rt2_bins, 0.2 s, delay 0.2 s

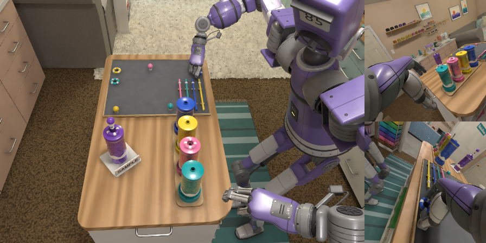R 278 -413 4, 0 0 -100, 43 90 0, 23, tips 16 20 107, 17 72 107, 6 44 73, -10 40 66. L 381 322 224, 21 -36 -91, -80 47 -38, 85, tips 15 4 124, 24 -97 125, 7 -97 125, -10 -40 66. Base. Camera 622 542 849, -18 -62 -76, -97 23 5

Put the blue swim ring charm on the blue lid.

0 129 129 139 128 128 128 238 128 128 128 128 128 128 128 128 126 128 128 126 128 128 128 128 128 128 28 128 128 128 128 128 128 128 128 128 128 128 128 128 128 128
